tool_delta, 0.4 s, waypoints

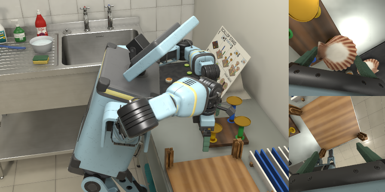R 204 902 1083, 0 100 0, -2 0 -100, 110. L 290 1091 1528, 0 100 0, -78 0 62, 105. Base. Camera 2092, -1 55 83, 100 1 0

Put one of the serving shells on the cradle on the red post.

R500500500 L507494513500500500494 B500500500
